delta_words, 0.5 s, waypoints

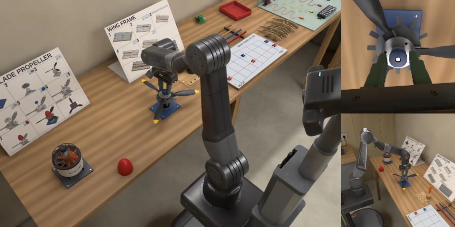R -25 948 992, 0 100 -1, -77 0 63, 32. Base. Camera 1068, 0 75 67, 100 0 0

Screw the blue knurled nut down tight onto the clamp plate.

R right 0 ccw 67
